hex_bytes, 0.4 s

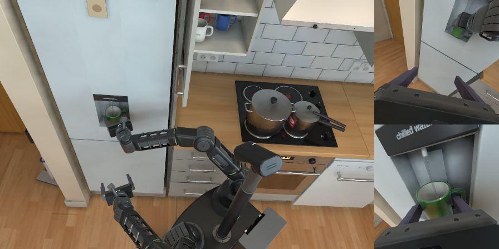R -262 1283 979, -41 34 85, 90 -1 43, 78. L -212 1346 645, -28 57 77, 92 -7 38, 110. Camera 2419, 7 80 59, 100 -9 0

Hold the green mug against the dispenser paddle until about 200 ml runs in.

80080080080080080060D800800800800800800000
